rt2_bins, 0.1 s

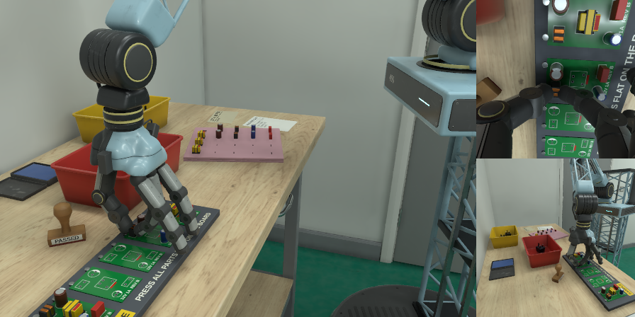R 703 323 42, 2 -1 -100, -95 31 -2, 4, tips 0 -15 174, 30 96 176, 0 12 177, -30 106 171. Camera 507 962 431, 2 -92 -39, -100 -2 0

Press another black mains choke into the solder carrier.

0 128 128 131 128 128 128 255 128 128 128 128 128 128 128 128 128 128 127 129
